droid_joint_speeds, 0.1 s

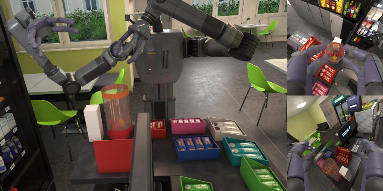R joints 22 55 43 101 -71 97 -94, 482 -426 484, 66 70 -28, 59 -71 -39, 151, tips 22 -87 176, 22 87 176, -22 87 176, -22 -87 176. L joints 97 26 -59 112 -90 81 -62, 423 -170 382, 32 -60 -73, -88 -47 0, 50, tips 22 35 176, 22 -34 175, -22 -34 176, -22 34 176. Torso joints 819. Camera 1368 -52 606, -91 -4 -41, -2 100 -6

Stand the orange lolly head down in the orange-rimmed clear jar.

done
